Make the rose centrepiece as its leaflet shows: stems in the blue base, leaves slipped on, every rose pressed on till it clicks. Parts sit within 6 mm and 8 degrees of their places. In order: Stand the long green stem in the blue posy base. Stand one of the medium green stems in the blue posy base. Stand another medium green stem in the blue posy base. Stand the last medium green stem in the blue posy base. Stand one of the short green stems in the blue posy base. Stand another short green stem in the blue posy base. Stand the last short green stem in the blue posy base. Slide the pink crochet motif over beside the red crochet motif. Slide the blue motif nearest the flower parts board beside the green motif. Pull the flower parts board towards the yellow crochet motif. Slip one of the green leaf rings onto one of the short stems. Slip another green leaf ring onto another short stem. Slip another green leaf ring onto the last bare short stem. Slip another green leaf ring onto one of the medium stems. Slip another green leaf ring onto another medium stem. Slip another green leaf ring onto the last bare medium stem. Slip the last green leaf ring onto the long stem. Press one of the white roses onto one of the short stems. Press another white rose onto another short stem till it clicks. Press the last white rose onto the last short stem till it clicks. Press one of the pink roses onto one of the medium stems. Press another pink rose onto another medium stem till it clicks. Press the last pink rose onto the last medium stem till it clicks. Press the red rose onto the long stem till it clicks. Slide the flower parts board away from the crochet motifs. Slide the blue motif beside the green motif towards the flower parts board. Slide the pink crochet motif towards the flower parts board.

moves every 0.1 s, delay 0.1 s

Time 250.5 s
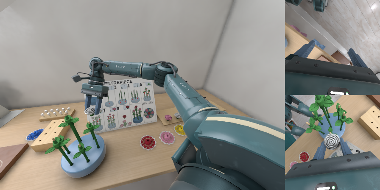C530 R441573334485586452405500530045e523531346 L387576229499600500427500432110e389534154 E457530

R497501484e499495499
R497501486
R498501489500500499500
R499501493
R499502496
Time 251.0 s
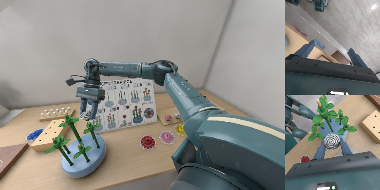C530 R440574327486587452405501530045e522529346 L387576229499600500427500432110e389534154 E457530

R500503498
R500504499
R500504501
R500505501
R500504500
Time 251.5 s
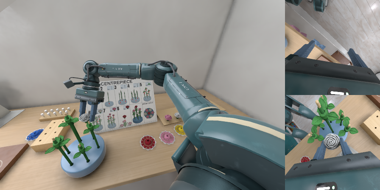C530 R440576327486587452405501530045e522530346 L387576229499600500427500432110e389534154 E457530

R500503500
R500502500
hold
hold
hold
